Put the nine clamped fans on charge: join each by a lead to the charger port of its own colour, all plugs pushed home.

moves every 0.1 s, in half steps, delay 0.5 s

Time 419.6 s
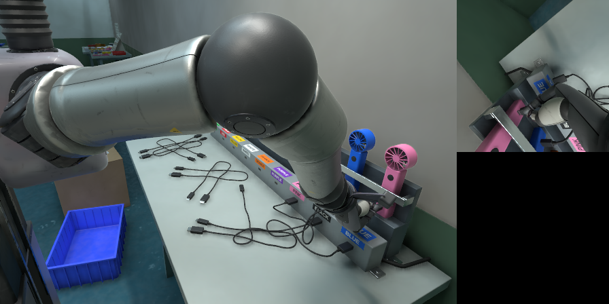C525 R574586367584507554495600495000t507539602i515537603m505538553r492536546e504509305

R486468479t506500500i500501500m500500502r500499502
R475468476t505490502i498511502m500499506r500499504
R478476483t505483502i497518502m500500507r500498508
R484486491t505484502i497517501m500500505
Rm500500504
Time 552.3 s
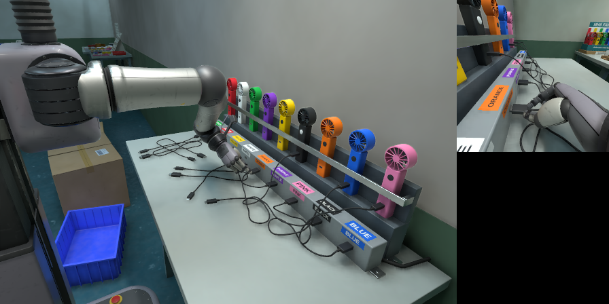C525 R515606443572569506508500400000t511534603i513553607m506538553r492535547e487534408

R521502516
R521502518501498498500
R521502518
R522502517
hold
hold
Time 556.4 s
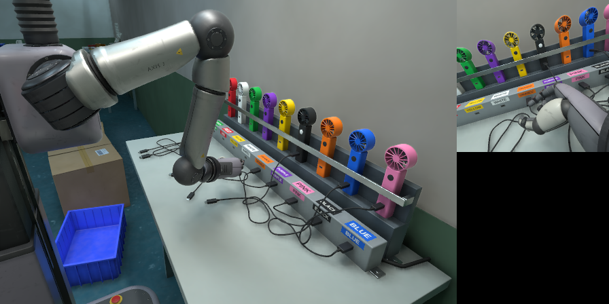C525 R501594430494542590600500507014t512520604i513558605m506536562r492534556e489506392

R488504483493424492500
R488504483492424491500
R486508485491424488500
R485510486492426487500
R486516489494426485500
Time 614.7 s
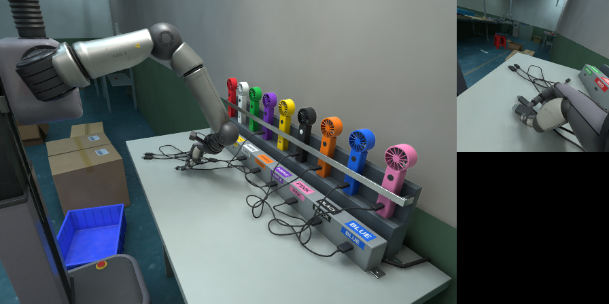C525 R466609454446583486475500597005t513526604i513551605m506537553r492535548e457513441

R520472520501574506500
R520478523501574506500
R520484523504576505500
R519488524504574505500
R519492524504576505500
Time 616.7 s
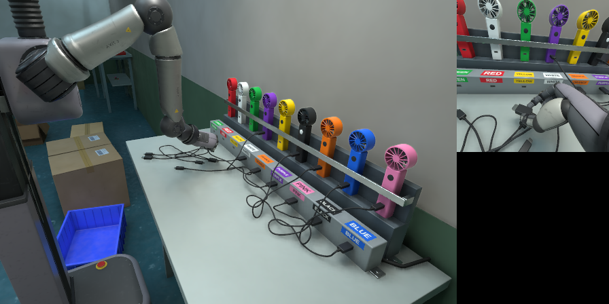C525 R484601475508574567599501487006t513526604i513551605m506538552r492536547e453498438

R523514523505576496500
R520514520502568497500
R517512518501558498500
R513510512501544498500
R510506507501532498500
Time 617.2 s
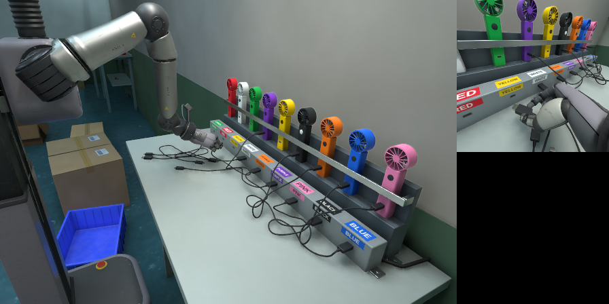C525 R490603480544571555578500438006t513526604i513551605m506538552r492536547e447502453

R505504504501520498500
R502500501
hold
hold
hold
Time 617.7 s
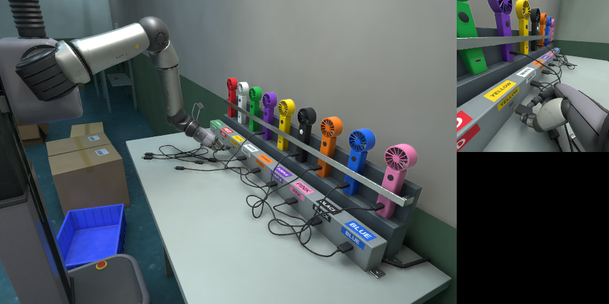C525 R495606483564569535548500412006t513526604i513551605m506538552r492536547e446510459

R504498498500498500500
R508500496
R510500497
R509500502
R505498504
R501498506
hold
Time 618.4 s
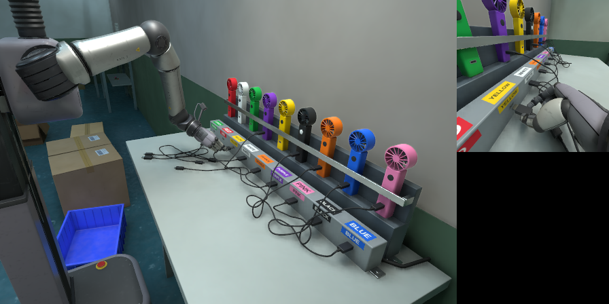C525 R496606483565569532544501410006t513526604i513551605m506538552r492536547e446511459

R498500506
R498500506
R498500506
R498500506
R496500505
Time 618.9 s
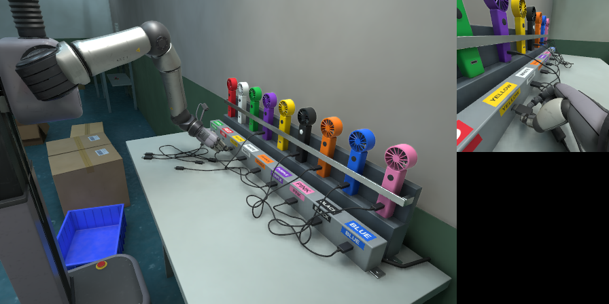C525 R497606483565569533544501410006t513526604i513551605m506538552r492536547e446512459

R496500505
hold
hold
hold
R500498500t500515495i503484494
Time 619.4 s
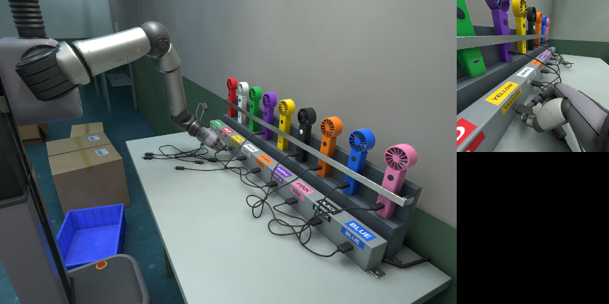C525 R497606484565569533544501410006t513526604i513552605m506538552r492536547e446512459

R503496500
R504496498500498497500
R506498499501496496500
R506498502500500500500
R506498505501504506500
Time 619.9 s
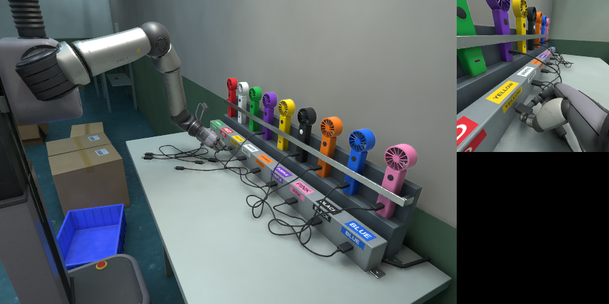C525 R497606484565569533544501410006t514526604i513552605m506538552r492536547e446512459

R506496505501504506500
R506498505502500501500
hold
R505500504
hold
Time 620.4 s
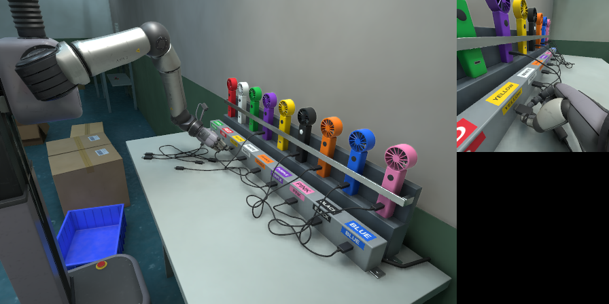C525 R497606484565568533545500411006t512527604i514552605m506538552r492536547e446512459

hold
R506500505500500497500t505522491i504476489
Rt505525490i504474487
R506500505t505526489i505473487
R508502506502498497500
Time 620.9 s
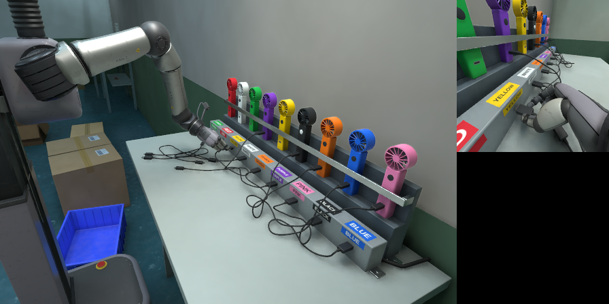C525 R498606484564569533544501410006t511527604i514552605m506538552r492536547e447512459

R510502507
R510502507t506526489
R510500507501500498500
R511500508
R511500508502500497500
R511502508
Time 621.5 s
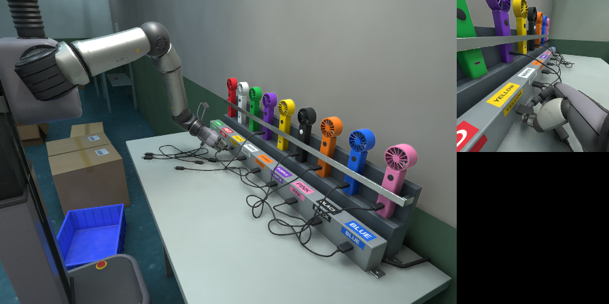C525 R498606484565568533544501410005t511527604i513551605m506538552r492536547e447513459

hold
hold
hold
R510500507
hold
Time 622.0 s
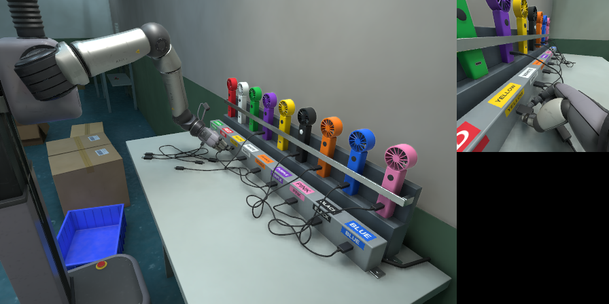C525 R499606484566567534544502410005t512527604i513551605m506538552r492536547e447513459

R506500505
R503500502t505519493i504479491
R499500502t501507498i501493498
R497498500t500499500i500501500
R497498500t500498500i500502500
Rt500497500i500503500
R496496499t500496500i500503500
R491492496t501493500i500507500m500499504r500499504
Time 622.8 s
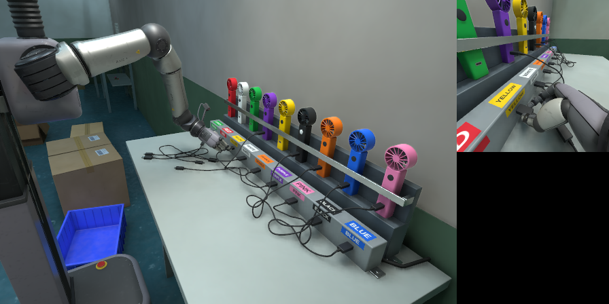C525 R499606484566567534545502411006t512527604i513552605m506538552r492536547e447513459

R482482491i500505500m500498506
R475474486500498500500t501498500i500501500m500499507r500499505
R474472485500488500500m500500505r500499504
R476474485500474500500m500500504r500499504
R476472482500454500500m500500502
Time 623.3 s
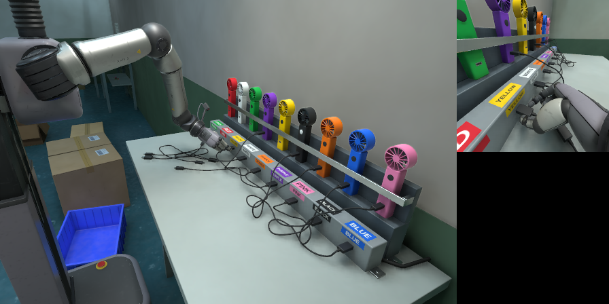C525 R498606484566567534545502411013t512522604i513557605m506538553r492536548e446512459

R474470478500438500500m500500502
R471470475499428502500
R467472475499424502500
R467476475499424502500
R467480475500424500500
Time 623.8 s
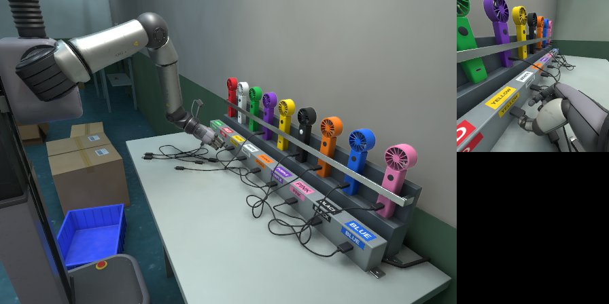C525 R494601482561566543556502417015t512520604i513558605m506536561r492534555e445505457

R468484476500422500500
R467488477500422500500
R467492477498422499500e524492425
R467494477500422497500e520496430
R467496477501422498500e520500434
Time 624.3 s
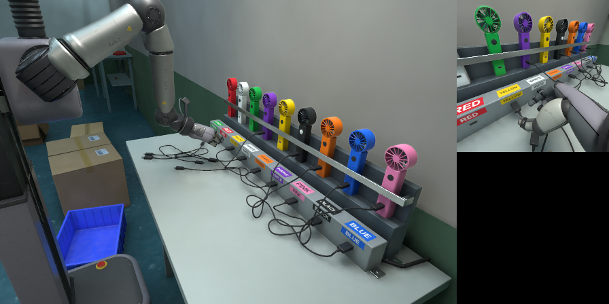C525 R487595477531567567590501457015t512520604i513558605m506536562r492534555e447495446

R466496479500422500500
R466498479500422500500
R467500480498422499500
R467504480498422499500
R467506480498422499500
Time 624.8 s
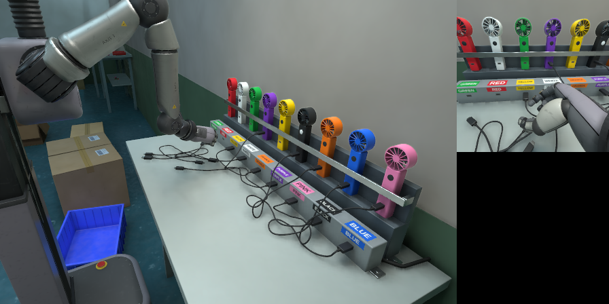C525 R479594472491567574599500511015t512520604i513558605m506536562r492534555e452493430

R466512482498422499500
R465518483500422500500
R465526486500422500500
R468534489500424500500
R474538491500432500500
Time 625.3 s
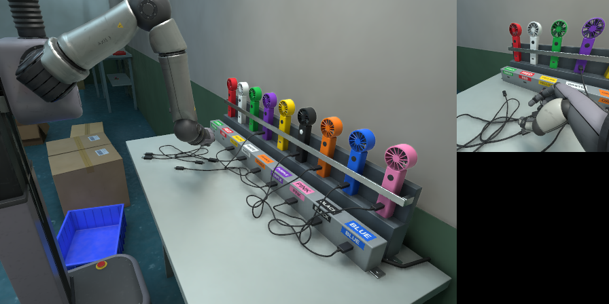C525 R472594467454568558578500562015t512520604i513558605m506536562r492534555e455495424

R479536494500442500500
R484530495500456500500
R488522499501468498500
R493514500501480498500
R494506501
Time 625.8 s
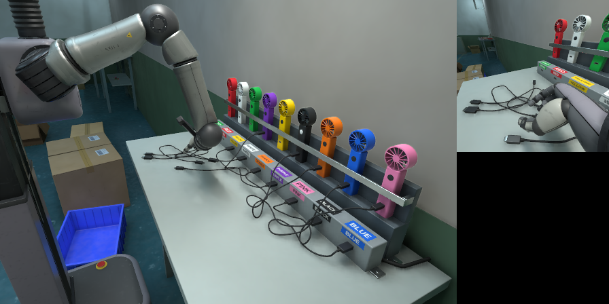C525 R465600463431568525534500594015t512520604i513558605m506536562r492534555e458505432

hold
hold
hold
R499498502
R496504499498502499500t500502500i500498500
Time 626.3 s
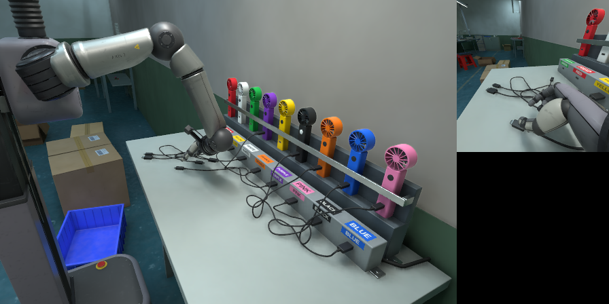C525 R463605462427568509511499599015t512520604i513558605m506536562r492534555e459512436

R492514494t501511498i501489498m500500498r500500499
R488524489t500503500i500497500m499500500r500500501
R487530488498502499500t501513497i502488496m500500498r500500499
R490530490t499496501i499505501m500500501r500500501
R492528494
R496522499
R497516500t500496501
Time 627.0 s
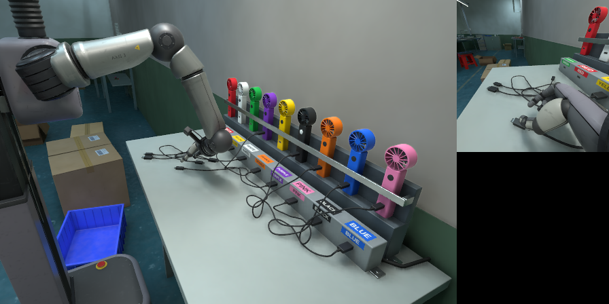C525 R462607461427568509512500599006t513526603i513552604m505536561r492534555e459513436

hold
hold
R499500502
hold
hold
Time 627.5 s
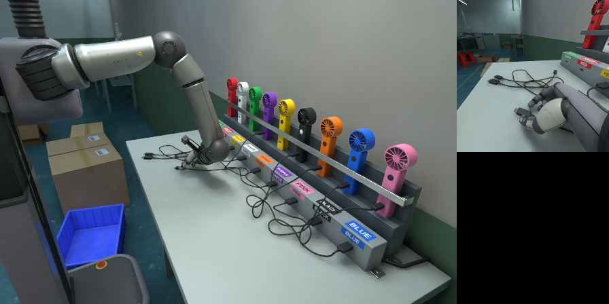C525 R461612460428568509513500599011t512522604i513556605m505536562r492534556e460518436

hold
R497502500499498502500t500503500i500498500
R496504502499496502500t501508499i501494499m500500498r500500498
R498506503t500505500i500496500m500500501r499500500
R499504502t500504500i500496500m500500501r500500501
R499504502t499503500i500497500r500500501
R497504500t499504500i500496500
Rt499505500
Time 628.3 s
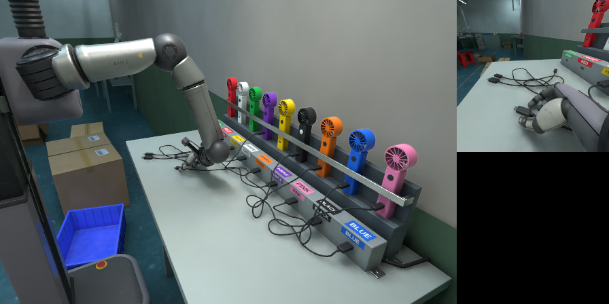C525 R461613460427568508512501599009t513524604i513555605m505536562r492534555e461519436

Rt499502500i500499500
R496502499t499506498i500496498m500500499r500500499
Rt499510496i501491497m500500497r500500497
R497500500t500511496i502489496
R498498499m500500497
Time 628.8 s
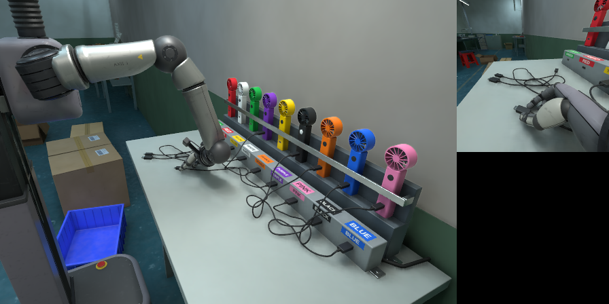C525 R461613460427568508511500599003t514527605i513551606m505536563r492534556e461520436

Rt500510497m500500497r500500498
Rt500508498i501491497r500500498
Rt499505499i500494499m500500497r500500498
Rt500504499i500495499r500500498
Rr500501498
hold
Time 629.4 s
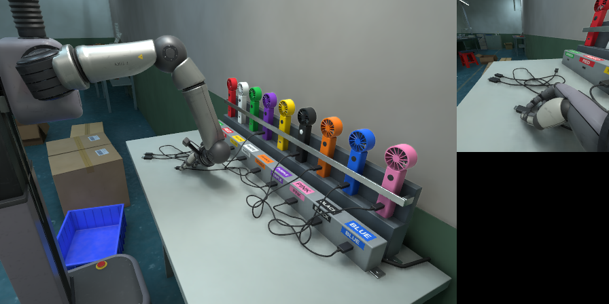C525 R461614460427568508511501599001t514529604i514550605m506537559r492534553e460519436

R500496500500506500500t500504499i501496499
R504490498500516500500r500500501
R510478493501534498500m500500501
R517468490501552498500
R522462487500564500500
